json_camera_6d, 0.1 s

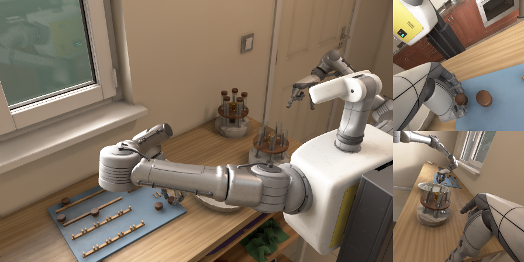R 465 -109 1602, -11 97 20, -97 -6 -23, 73, tips 9 -10 133, 16 112 134, 7 47 80, -11 43 71. L -92 248 1325, 1 84 54, -87 -26 43, 25, tips 15 -28 134, 25 -69 135, 7 -70 135, -11 -43 71. Base. Camera 1799, -1 -84 -54
{"right": {"position": [0.465, -0.109, 1.602], "rotation": [0.216, 0.224, -0.950, -0.970, -0.060, -0.234], "gripper": 0.073, "thumb": [0.009, -0.010, 0.133], "index": [0.016, 0.112, 0.134], "middle": [0.007, 0.047, 0.080], "ring": [-0.011, 0.043, 0.071]}, "left": {"position": [-0.092, 0.248, 1.325], "rotation": [-0.499, 0.470, -0.728, -0.866, -0.260, 0.427], "gripper": 0.025, "thumb": [0.015, -0.028, 0.134], "index": [0.025, -0.069, 0.135], "middle": [0.007, -0.070, 0.135], "ring": [-0.011, -0.043, 0.071]}, "base": [0.000, 0.000, 0.000]}

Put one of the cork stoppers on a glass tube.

{"right": {"position": [0.465, -0.109, 1.602], "rotation": [0.216, 0.224, -0.950, -0.970, -0.061, -0.234], "gripper": 0.073, "thumb": [0.008, -0.010, 0.133], "index": [0.016, 0.112, 0.134], "middle": [0.007, 0.046, 0.079], "ring": [-0.011, 0.043, 0.071]}, "left": {"position": [-0.092, 0.248, 1.325], "rotation": [-0.500, 0.470, -0.728, -0.866, -0.260, 0.427], "gripper": 0.010, "thumb": [0.015, -0.031, 0.134], "index": [0.025, -0.066, 0.135], "middle": [0.007, -0.067, 0.135], "ring": [-0.011, -0.043, 0.071]}, "base": [0.000, 0.000, 0.000]}
